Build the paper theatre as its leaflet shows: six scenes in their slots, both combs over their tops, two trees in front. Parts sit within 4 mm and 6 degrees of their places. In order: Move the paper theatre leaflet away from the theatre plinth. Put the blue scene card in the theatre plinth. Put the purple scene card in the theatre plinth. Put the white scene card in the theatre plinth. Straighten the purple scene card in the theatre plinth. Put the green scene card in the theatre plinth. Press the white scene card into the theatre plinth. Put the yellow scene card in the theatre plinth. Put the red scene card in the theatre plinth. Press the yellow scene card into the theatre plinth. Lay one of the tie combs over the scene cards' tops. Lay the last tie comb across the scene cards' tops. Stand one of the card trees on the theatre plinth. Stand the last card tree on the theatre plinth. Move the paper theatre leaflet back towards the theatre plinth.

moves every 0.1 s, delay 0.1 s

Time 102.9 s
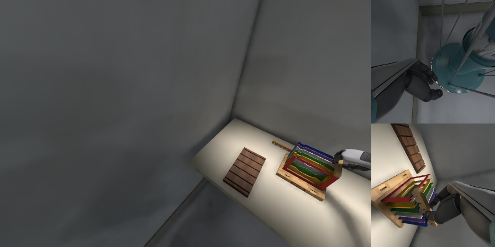C541 R655625328531587539428494569003t515532624i516557626m507544566e632561233 L439707223520575437475442423026t515474625i522433625m504433625e399598202

hold
hold
hold
R502502502501499501500
R503504504503499502500
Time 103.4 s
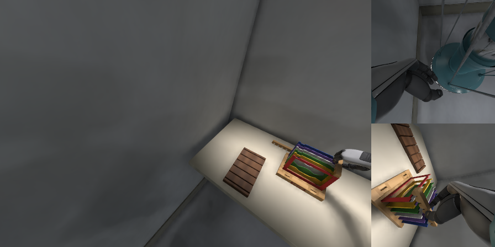C541 R655626328530587540428494569003t515532624i516557626m507544566e632562234 L439707223520575437475442423026t515474624i522433625m504433625e399598202

R502507503
R501507501
R500507500
R499506500
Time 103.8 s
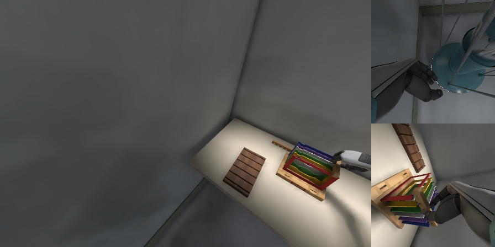C541 R656628329529586542427492568003t515532624i516557626m507544566e631564235 L439707223520575437475442423026t515474624i522433625m504433625e399598202

R498505499
R498504498
R499504498
R499504499
